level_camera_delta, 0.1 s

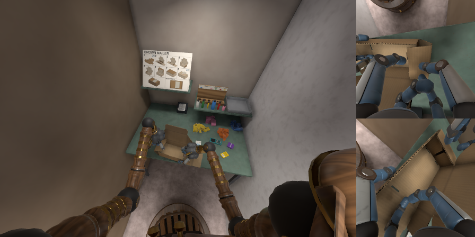R 36 928 463, -61 75 26, 29 -9 95, 135, tips 0 -80 178, -13 0 156, 5 74 179, -42 4 177. L -143 865 518, 18 98 8, -88 19 -43, 0, tips 0 25 179, 48 1 179, 0 26 113, -25 0 179. Base. Head -8 47. Camera 973, 0 74 67, 100 0 0

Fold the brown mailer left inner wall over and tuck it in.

R500504500501499501485t500505500i500500500m504485499r483503503 L478492506496498485500t500500500i500500500m500500500r500500500 B500500500
